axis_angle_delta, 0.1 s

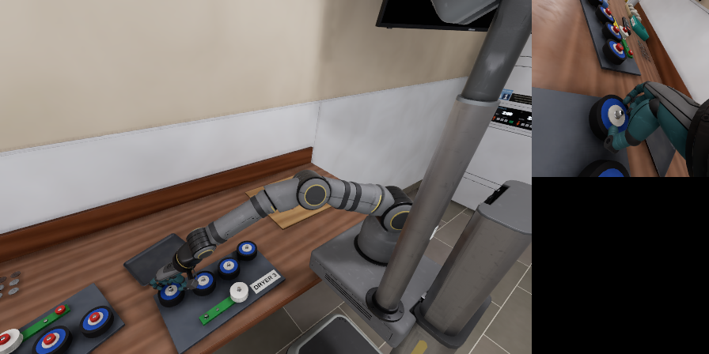R 338 582 871, 1 0 -100, 60 80 0, 29, tips 12 11 90, 13 69 91, 5 37 61. Base. Camera -183 633 1540, 69 -51 -51, -58 -81 3

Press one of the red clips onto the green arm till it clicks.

position: 0.0 0.0 0.1; gripper: 2.2; thumb: 0.1 0.6 -0.1; index: 0.1 -0.7 -0.1; middle: 0.0 0.0 -0.1
base: 0.0 0.0 0.0
